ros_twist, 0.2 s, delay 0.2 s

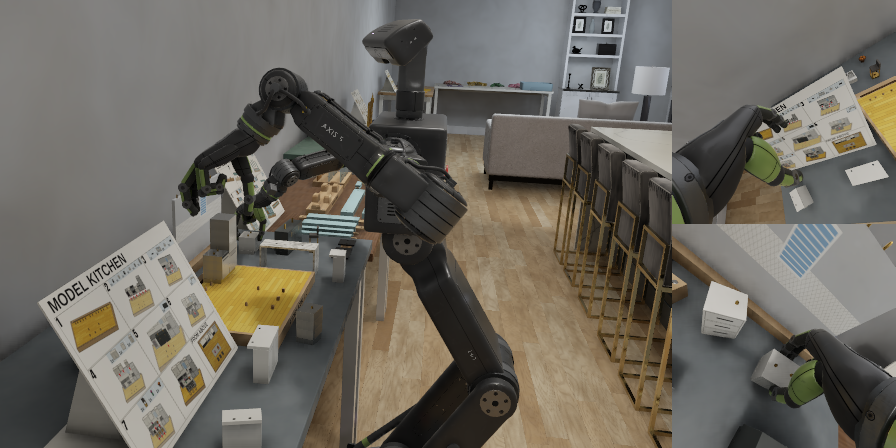R 483 -276 19, 0 -1 -100, 100 4 0, 45, tips 15 16 124, 24 76 125, 7 76 125, -9 41 57, -21 40 52. L 300 499 317, -1 0 -100, -98 -17 1, 73, tips 15 -3 125, 24 -91 126, 7 -91 125, -10 -40 66, -22 -39 60. Base. Camera -49 1505 598, 15 -95 -28, -99 -16 4

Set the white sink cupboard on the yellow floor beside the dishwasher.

right_twist: {linear: {x: -0.004, y: 0.002, z: 0.083}, angular: {x: 0.00, y: 0.00, z: 0.00}}
right_gripper: {position: 0.030}
right_thumb: {thumb_x: 0.000, thumb_y: 0.000, thumb_z: 0.000}
right_index: {index_x: 0.000, index_y: 0.000, index_z: 0.000}
right_middle: {middle_x: 0.000, middle_y: 0.000, middle_z: 0.000}
right_ring: {ring_x: 0.000, ring_y: 0.000, ring_z: 0.000}
right_little: {little_x: 0.000, little_y: 0.000, little_z: 0.000}
left_twist: {linear: {x: 0.000, y: 0.000, z: 0.000}, angular: {x: 0.00, y: 0.00, z: 0.00}}
left_gripper: {position: 0.073}
left_thumb: {thumb_x: 0.000, thumb_y: 0.000, thumb_z: 0.000}
left_index: {index_x: 0.000, index_y: 0.000, index_z: 0.000}
left_middle: {middle_x: 0.000, middle_y: 0.000, middle_z: 0.000}
left_ring: {ring_x: 0.000, ring_y: 0.000, ring_z: 0.000}
left_little: {little_x: 0.000, little_y: 0.000, little_z: 0.000}
cmd_vel: {linear: {x: 0.000, y: 0.000}, angular: {z: 0.00}}
